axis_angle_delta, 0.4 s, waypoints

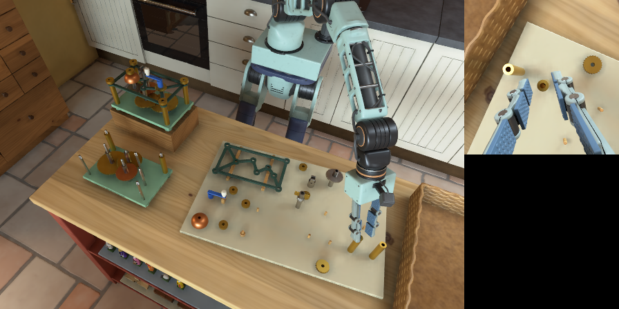R 638 444 950, 25 26 -93, 72 -69 0, 32. Base. Camera 1118 289 1703, -58 -26 -77, -43 90 1

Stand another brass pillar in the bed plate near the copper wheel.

position: -0.1 -0.1 -4.0; rotation: -0.04 0.01 1.00 0.5
base: 0.0 0.0 0.0
